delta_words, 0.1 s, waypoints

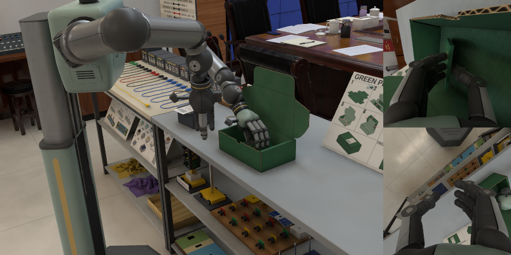R 3 526 1241, 1 98 18, 5 -18 98, 28, tips 0 -24 145, 23 23 146, 0 22 147, -23 22 146. L 203 691 1456, 35 64 -68, -38 77 52, 5, tips 0 14 145, 23 -9 147, 0 -9 147, -23 -9 147. Base. Camera 738, -3 38 92, 100 7 0

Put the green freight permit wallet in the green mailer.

R tipaway 0 close 1t500500500i500500499m500500500r500499498 L left 1 away 3 tipaway 0 open 2t500501500i500498500m500498500r500498500 B500499500
